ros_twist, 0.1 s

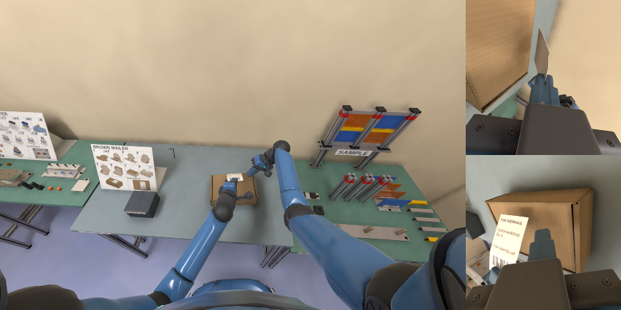R 618 -117 124, -1 57 -82, 1 -82 -57, 0. L 550 -35 168, 86 -25 -45, 47 1 88, 0. Base. Camera 107 -3 869, 65 -3 -76, -5 -100 0

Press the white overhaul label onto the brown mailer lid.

right_twist: {linear: {x: 0.000, y: 0.007, z: -0.001}, angular: {x: 0.00, y: 0.00, z: 0.00}}
right_gripper: {position: 0.001}
left_twist: {linear: {x: -0.031, y: -0.003, z: -0.098}, angular: {x: 0.00, y: 0.00, z: 0.00}}
left_gripper: {position: 0.000}
cmd_vel: {linear: {x: 0.000, y: 0.000}, angular: {z: 0.00}}
